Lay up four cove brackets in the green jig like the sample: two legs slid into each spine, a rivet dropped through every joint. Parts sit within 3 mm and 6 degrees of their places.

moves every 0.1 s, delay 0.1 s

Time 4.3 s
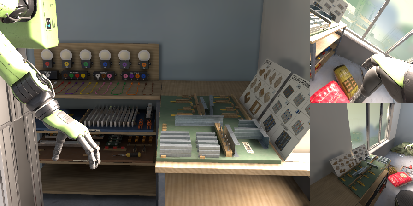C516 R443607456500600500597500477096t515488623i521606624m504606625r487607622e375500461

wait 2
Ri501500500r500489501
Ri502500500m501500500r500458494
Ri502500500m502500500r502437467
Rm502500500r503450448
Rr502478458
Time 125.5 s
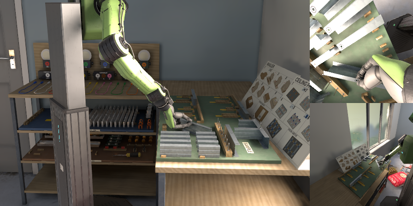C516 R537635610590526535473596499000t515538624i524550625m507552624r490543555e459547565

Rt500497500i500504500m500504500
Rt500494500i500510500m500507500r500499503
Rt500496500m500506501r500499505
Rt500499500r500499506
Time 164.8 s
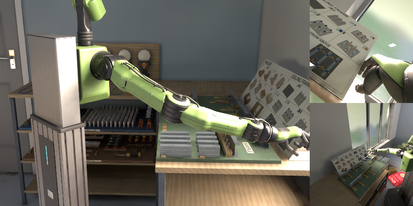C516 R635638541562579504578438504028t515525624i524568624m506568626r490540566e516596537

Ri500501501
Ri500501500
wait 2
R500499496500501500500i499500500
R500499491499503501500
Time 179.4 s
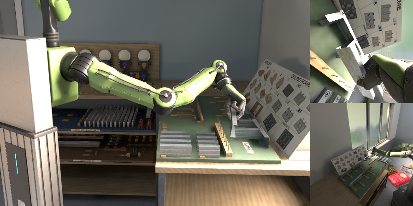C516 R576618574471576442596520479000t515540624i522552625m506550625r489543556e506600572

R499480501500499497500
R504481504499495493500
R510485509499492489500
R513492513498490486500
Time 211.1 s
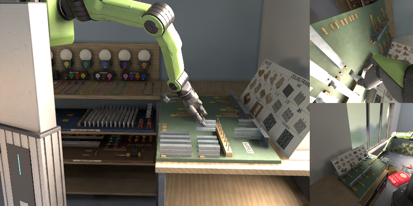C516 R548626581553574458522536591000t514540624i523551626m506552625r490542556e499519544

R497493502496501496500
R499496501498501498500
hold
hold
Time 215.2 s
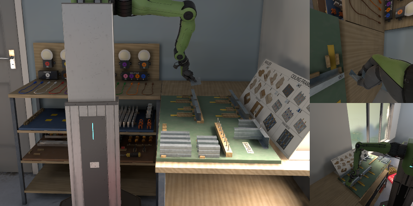C516 R560624777572569494470540587000t514540624i523551626m505552625r490543556e542516724

B500501543
B500501528
R501500499 B499501512
R501500498
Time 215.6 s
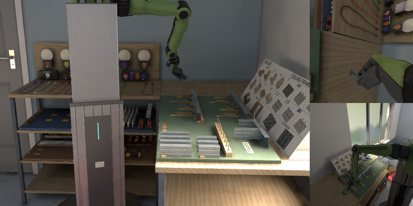C516 R547623796573569503459540582000t514540624i523551626m505552625r490543556e537515741

R501500498
hold
hold
hold
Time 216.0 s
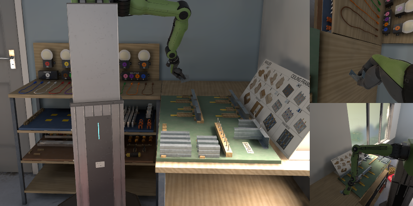C516 R547624795572569504458539582000t514540624i523551626m505552625r490543556e537516741

hold
hold
R511502495500504499500 B500500500
R523504490501508499500
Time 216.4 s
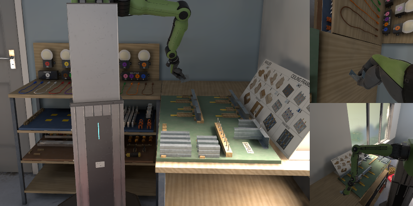C516 R547624796572569504458539582000t514540624i523551626m505552625r490543556e537516741

R534505486502511498500
R541505480502513497500
R544504476502514497500
R544503474502515496500
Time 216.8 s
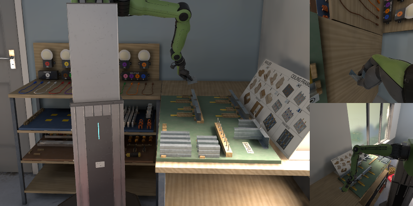C516 R561626789574567494472539588000t514540624i523551626m505552625r490543556e538518736

R544502472502515496500
R543501470502515496500
R542499468502514496500
R540497467502514495500
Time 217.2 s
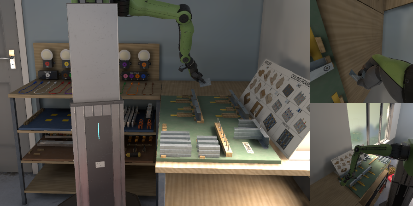C516 R580627776575563479495537593000t514540624i523551626m505552625r490543556e538521731

R538496467502513495500
R534496469502512495500
R527496472502510496500
R521496478501507497500
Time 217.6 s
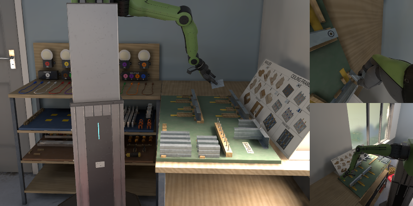C516 R596625762573559467515533593000t514540624i523551626m505552625r490543556e538523726

R511497488500504498500
R503498496
hold
hold
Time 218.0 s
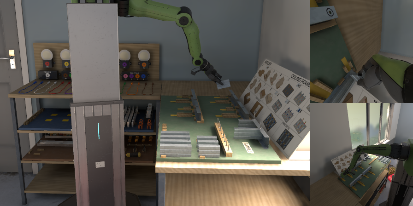C516 R602624755573557462523532592000t514540624i523551626m505552625r490543556e538523724

hold
hold
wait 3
R499501501
hold
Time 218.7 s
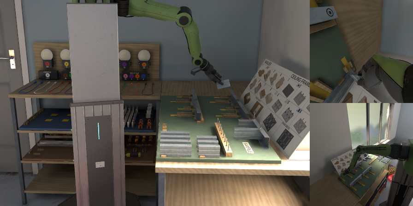C516 R602624755573557462522532592000t514540624i523551626m505552625r490543556e538523724

hold
R500499500500500500500
hold
R500500501
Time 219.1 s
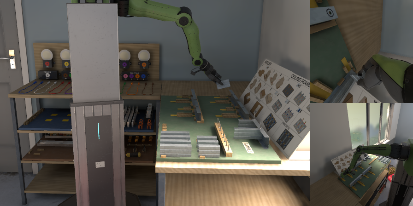C516 R602624755573557463522532592000t514540624i523551626m505552625r490543556e538524723

R500501502502501503500
R501502503505502506500
R501503505508504509500
R500505507510505512500
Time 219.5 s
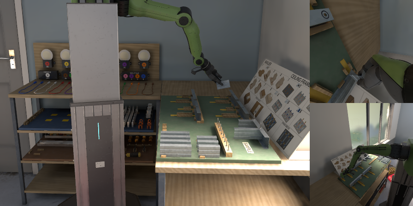C516 R602625756568563464523528593000t514540624i523551626m505552625r490543556e538524724

R500505507510505513500
R500507505510504511500
R500513502508502507500
R499519499506500502500
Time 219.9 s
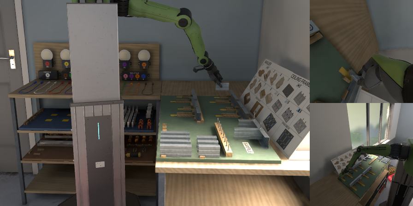C516 R602629759554579470525519595000t514540624i523551626m505552625r490543556e538525723

R499519499504499500500
R499517500
R500513500502499499500
R500511500
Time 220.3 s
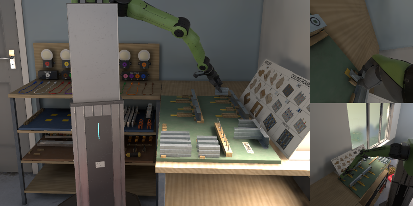C516 R601637759554580475524514596000t514540624i523551626m505552625r490543556e534537717

R500509500
R500507500501500500500
R500504499
hold
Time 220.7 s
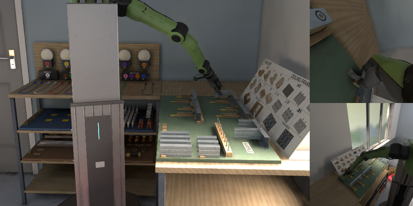C516 R601640759554581476524512596000t514540624i523551626m505552625r490543556e532544716

R500501500
hold
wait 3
R503501499500500500500
R506500499
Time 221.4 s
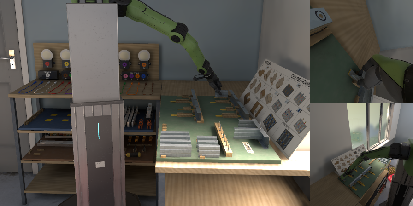C516 R601640759554581477524512596000t513540624i523550625m505552625r490543556e531544716

R507500499501500499500
R508501499
R508500499502500499500
R507500499
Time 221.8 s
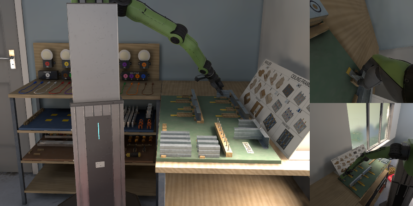C516 R604640759555580478524511597000t514540624i523551625m505552625r490543556e530546717

R507501500502500499500
R506501500
R503500500
hold
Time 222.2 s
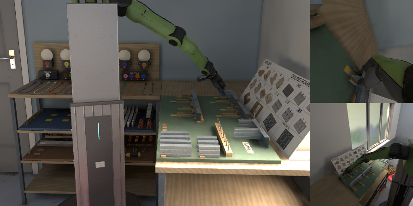C516 R607640759556580480524508597000t513540624i523550625m505552625r490543556e529549719

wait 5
Rt501511496i499494498m500496498
Rt499500500i500499500m500499500
R500500500t500499500i500501500m500502500
R499500500t500498500i500505501m500503500
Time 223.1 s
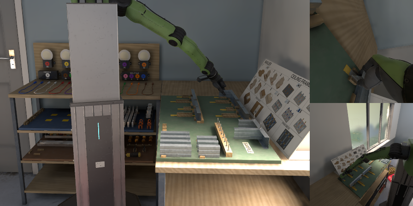C516 R607640759556580480524508597000t513538625i524551626m505552625r490543556e529549719

Rt500497500i500504500m500504500
R500499501t501493499i500513500m500508500r500499502
Rt501485500i500516500m500516500r500498506
R499499502t501488500i500514499m501513500r500497507
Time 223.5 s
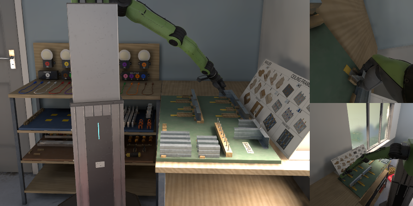C516 R607640759556580479524508597007t513535624i523556626m505557625r490543556e529549719

R499500503r500498506
R500500503t501498500i501506500r500499504
R500499502m500501500r500500503
R500499503500500500500
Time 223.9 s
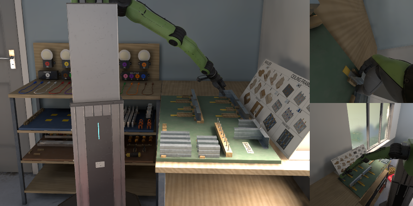C516 R607640760556580480524508597032t514523624i524570625m506570625r490540564e529549720

R500498502i500499500
R500497501i500499500
R500494501
R500492501500500501500
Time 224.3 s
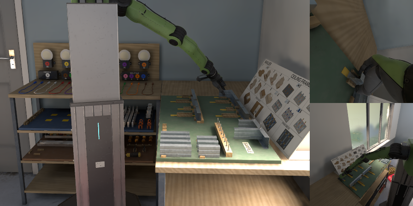C516 R607639761556580480524508597033t515523624i524571625m506571625r490540566e529549720

R500489500
R500487499499500502500
R500483500499500502500
R497483503498500503500
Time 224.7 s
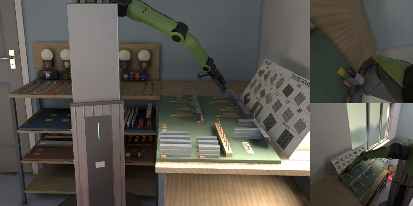C516 R607635761555581479524509597033t515523624i524571625m506571625r490540566e532542719

R484491514497495502500
R470500525496490502500
R462505530496488501500
R459506530497487501500
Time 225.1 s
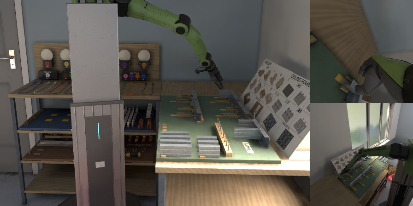C516 R601631767554582480516513598033t515523624i524570625m506571625r490540566e536533720

R458505528497487501500
R457504526497486500500
R456503523497486500500
R454501523498487501500
